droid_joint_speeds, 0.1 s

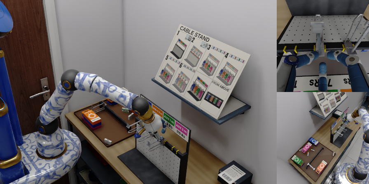R joints 59 25 0 81 29 62 -129, 440 -416 255, 49 3 -87, 45 85 28, 23, tips 0 -20 147, 16 10 146, -17 10 147. Torso joints 477. Base. Camera -404 -1342 1290, 51 67 -54, 79 -61 0

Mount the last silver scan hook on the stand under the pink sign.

[-0.19, -0.54, -0.01, 0.45, -0.23, 0.13, 0.25, 0.82, 0.000, 0.000, 0.000, 0.000, 0.000, 0.000, 0.000, 0.000, 0.000, 0.000, 0.000, 0.000, 0.00]
